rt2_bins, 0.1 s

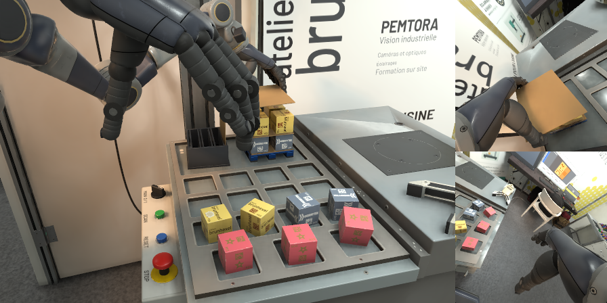R 398 -24 1040, 0 0 -100, 100 0 0, 96, tips 15 -12 123, 21 106 124, 4 106 125, -13 107 122, -28 104 102. L 502 623 869, 0 -2 -100, -95 -33 1, 96, tips 15 16 120, 21 -114 119, 4 -112 121, -12 -112 119, -28 -108 100. Base. Camera 458 -308 1157, -5 89 -44, 100 4 -2

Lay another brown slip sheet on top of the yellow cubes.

0 128 128 128 128 128 128 0 128 128 128 128 128 128 128 128 128 128 128 128 128 128 128 130 129 123 129 129 123 0 128 128 128 128 128 128 128 128 128 128 128 128 128 128 128 128 128 128
